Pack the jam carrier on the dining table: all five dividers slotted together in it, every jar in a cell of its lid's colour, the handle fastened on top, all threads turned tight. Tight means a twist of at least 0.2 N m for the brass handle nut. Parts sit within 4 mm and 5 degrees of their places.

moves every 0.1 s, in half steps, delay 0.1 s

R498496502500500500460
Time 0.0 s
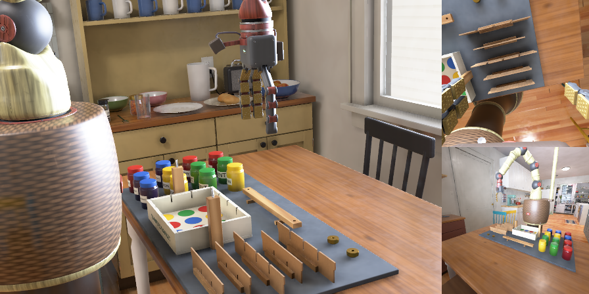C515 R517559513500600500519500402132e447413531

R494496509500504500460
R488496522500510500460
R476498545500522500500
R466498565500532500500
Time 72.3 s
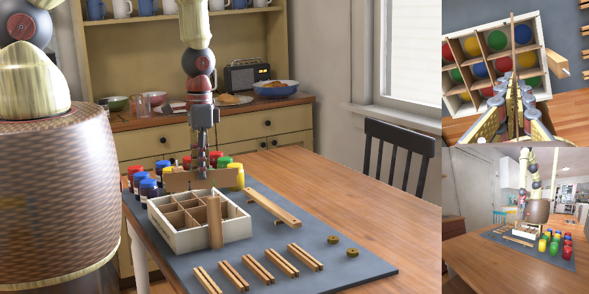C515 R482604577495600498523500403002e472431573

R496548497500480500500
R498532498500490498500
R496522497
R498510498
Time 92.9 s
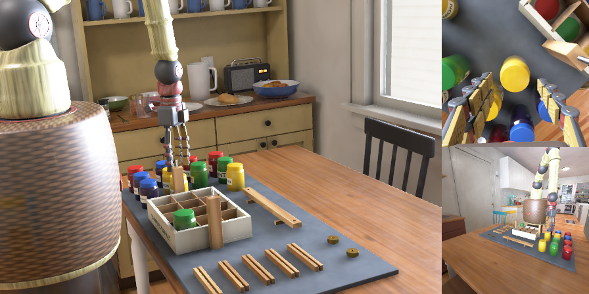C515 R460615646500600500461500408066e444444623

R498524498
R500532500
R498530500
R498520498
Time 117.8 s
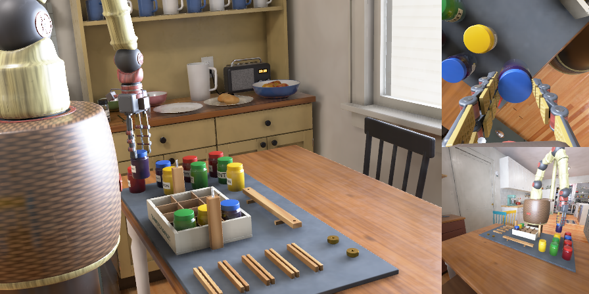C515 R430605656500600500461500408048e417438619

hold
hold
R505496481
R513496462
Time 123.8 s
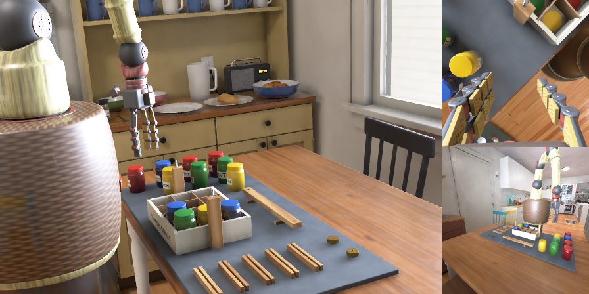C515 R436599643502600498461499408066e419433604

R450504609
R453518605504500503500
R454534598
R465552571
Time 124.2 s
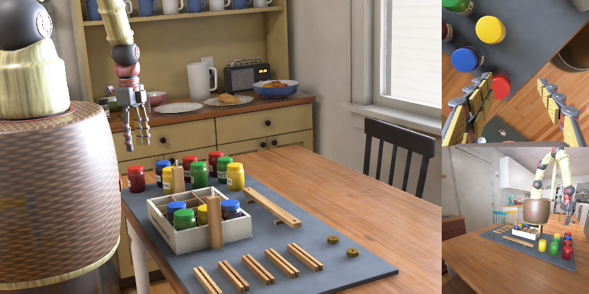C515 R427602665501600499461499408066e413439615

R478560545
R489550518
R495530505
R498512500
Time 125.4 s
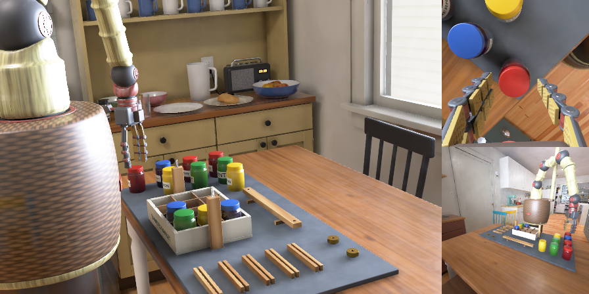C515 R423619675500600500461500408065e411455628

R498518500
hold
hold
R499496496
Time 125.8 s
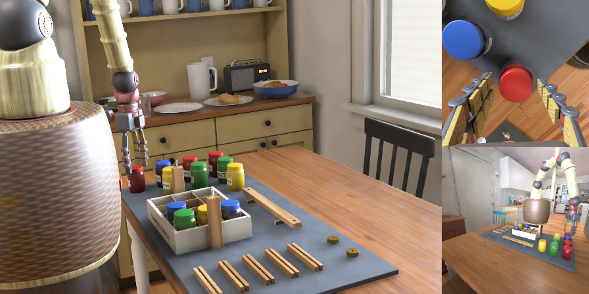C515 R423623675500600500461500408066e411459630

R499498496500500500480
hold
hold
hold
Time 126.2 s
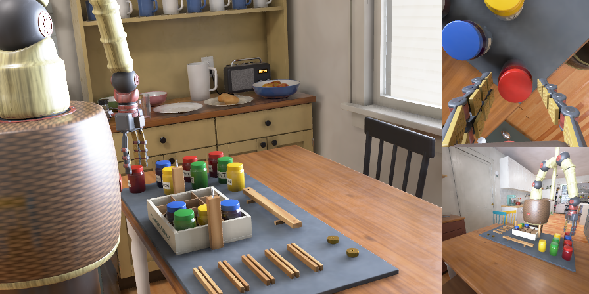C515 R423623675500600500461500408065e411459630

hold
hold
hold
hold
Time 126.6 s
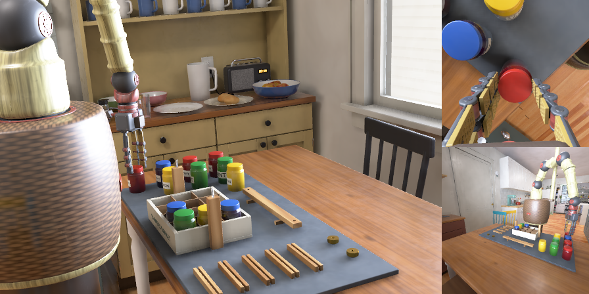C515 R423623675500600500461500408048e411459630

hold
R498498500500500500496
Re508496526
hold
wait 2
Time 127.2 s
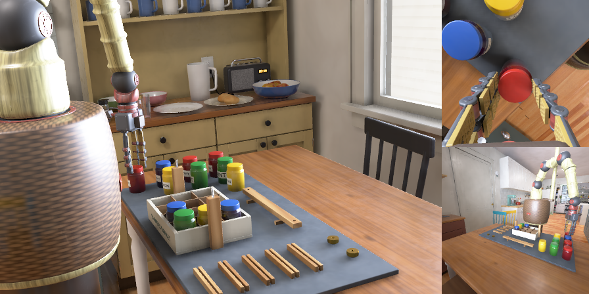C515 R422623675500600499461500408048e412459631

R498498498
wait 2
R498486498
R498472498
R498448498
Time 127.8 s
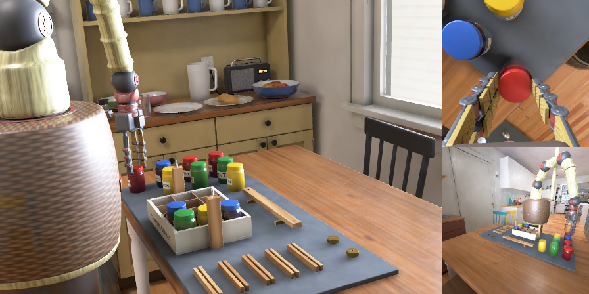C515 R422623675500600499461500408048e412458631

R498432498
R498422498
R498420498
R500424500
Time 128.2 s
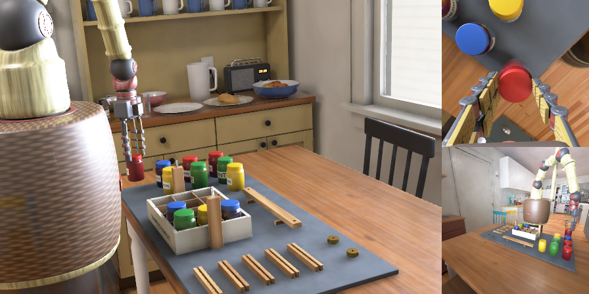C515 R422611675500600500461500408048e411449626

R500430500
R498448498
R498462498
R498480500
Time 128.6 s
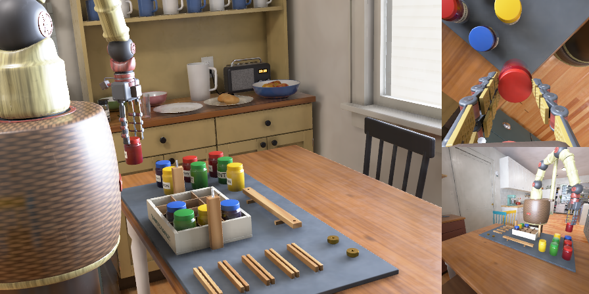C515 R423598675500600500461500408048e409439620

hold
hold
hold
R499476496
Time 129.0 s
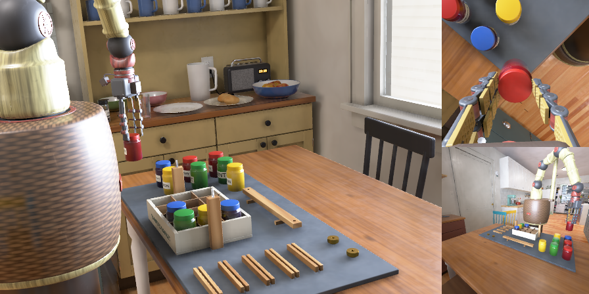C515 R423596675500600499461500408048e409438619

R502456490
R510428477
R521418459
R535424437
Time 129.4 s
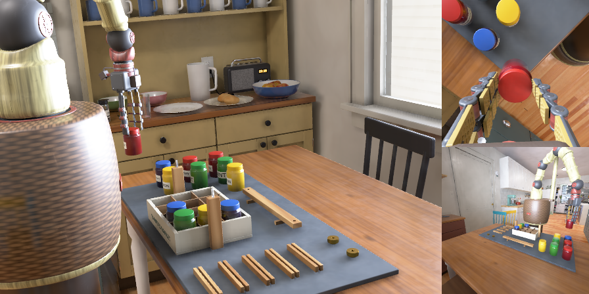C515 R423589674500600500461500408048e409432614

R547446417
R555470406
R558484402
R558494401
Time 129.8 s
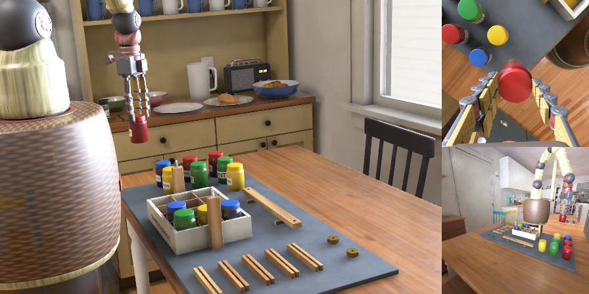C515 R433577659500600501461501408048e412422600

R558496401
R556496400
R556496398
R558496401
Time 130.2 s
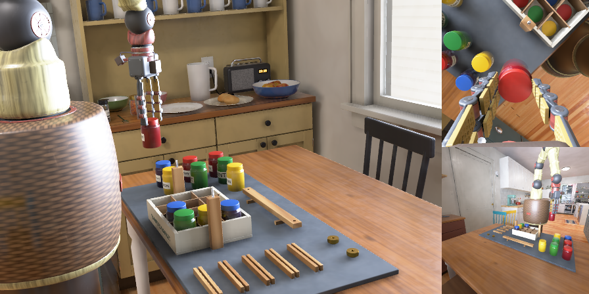C515 R445577639500600500461500408048e418418590

R558496401
R560496401
R558498399
R558498401
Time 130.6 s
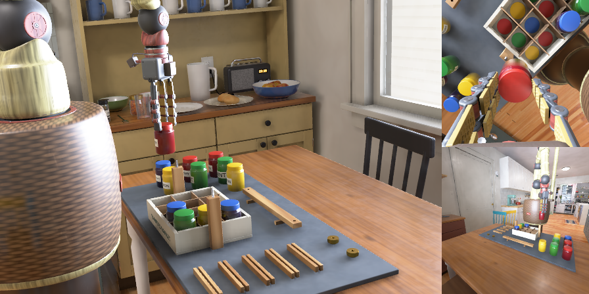C515 R457576618500600500461500408048e423416579

R558500401
R558508402
R553524406
R547552419
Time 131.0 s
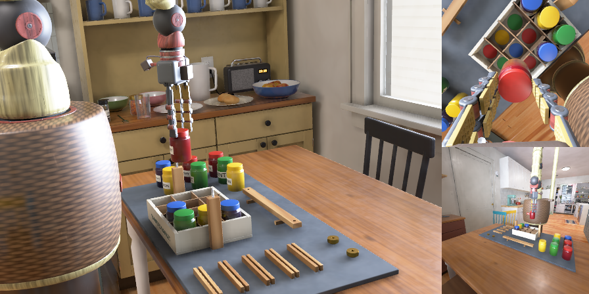C515 R470577598500600501461500408048e430415570

R538574436
R524588457
R512588478
R502576490
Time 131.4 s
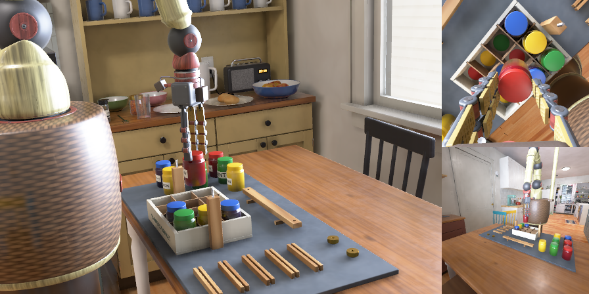C515 R478592585500600500461500408048e444425569

R497556495
R496534497
R496520497
R500508498
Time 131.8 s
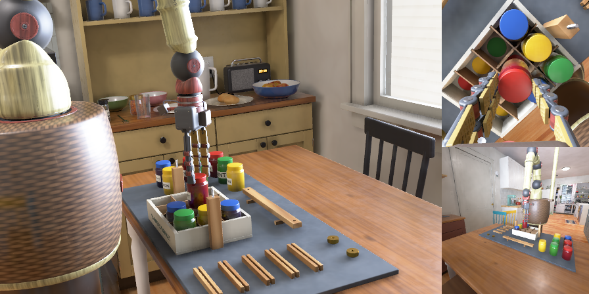C515 R478605584500600499461499408048e452435572

hold
hold
hold
R498502498
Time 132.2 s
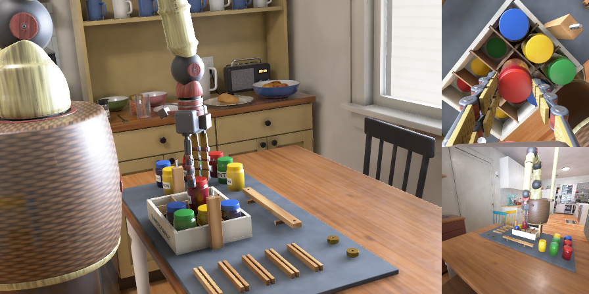C515 R478606584500600499461500408048e453436573

R499510496500500498500
R499518496
R498522498
R498528498
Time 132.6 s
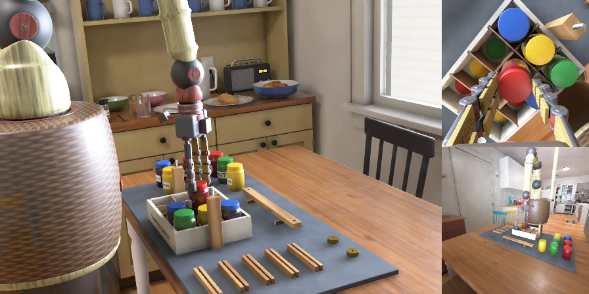C515 R478610584501600499461500408048e454438573

R498534498
R498534498e528536513
R498530498e524534512
R498522498e518526511
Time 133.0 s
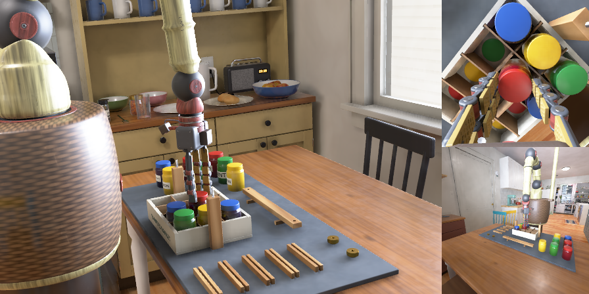C515 R478617584501600499461500408048e459445575

R496516497500500500510
R498506498
hold
hold
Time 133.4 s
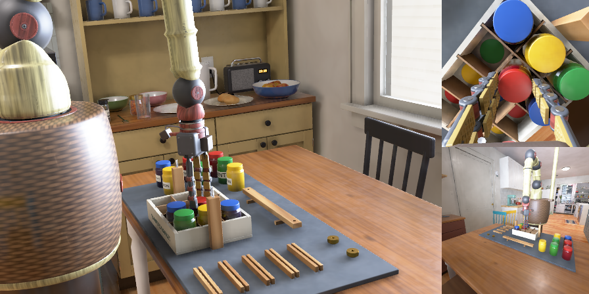C515 R478621584501600499461500408048e461448576

hold
hold
hold
hold
R498480498
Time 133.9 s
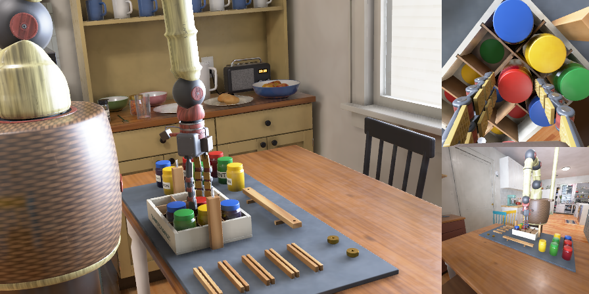C515 R478621584501600499461500408058e461448577

R498460502500500500507
R497442516
R494440535
R496448568
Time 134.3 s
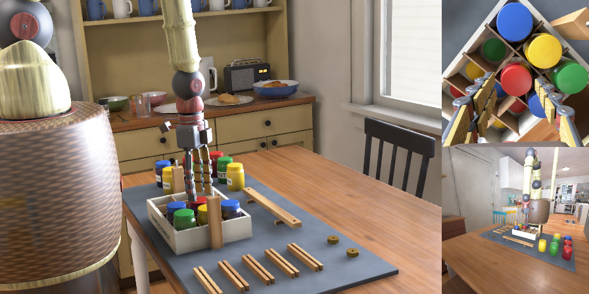C515 R478614585501600499461500408058e458442576

R496466593
R497482607
R497492609
R495496609
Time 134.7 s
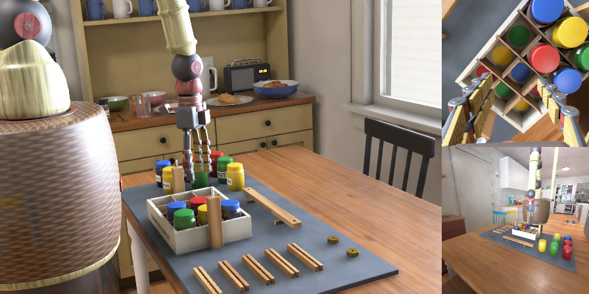C515 R478607602501600499461499408065e451438586

R494498606
R496498607
R495498609
R495498609
